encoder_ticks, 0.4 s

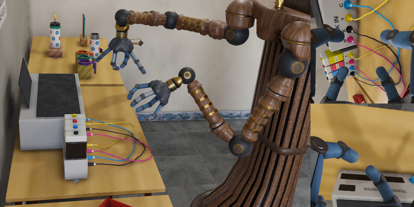R joints 65 86 -81 102 88 -99 -8, 664 -419 212, 0 0 -100, 71 71 0, 26, tips 0 -23 163, 146 0 158, 0 22 163, -145 0 158. L joints -14 15 -29 123 -26 -90 75, 664 -78 144, 83 -7 -56, -45 -67 -59, 94, tips 0 57 179, 57 0 179, 0 -56 179, -57 0 179. Torso joints 340. Base. Camera 1213 1594 959, -33 -85 -41, -94 32 9
2785,3028,1121,3210,3045,922,1956,26,0,-23,163,146,0,158,0,22,163,-145,0,158,1884,2217,1714,3452,1751,1028,2900,94,0,57,179,57,0,179,0,-56,179,-57,0,179,340,0,0,2048

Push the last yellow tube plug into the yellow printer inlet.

done
